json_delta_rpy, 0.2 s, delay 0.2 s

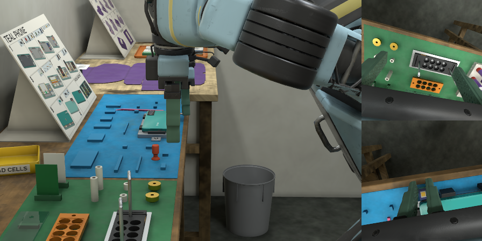R 395 -378 27, -5 10 -99, -10 99 11, 14. L 396 238 182, 1 -1 -100, -4 100 -1, 110. Base. Camera 346 1180 477, 4 -95 -29, -100 -4 0

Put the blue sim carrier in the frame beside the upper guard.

{"right": {"position": {"x": 0.1, "y": 0.4, "z": -0.5}, "rotation": {"roll": 0.2, "pitch": -0.4, "yaw": 0.1}, "grip": 0.11}}
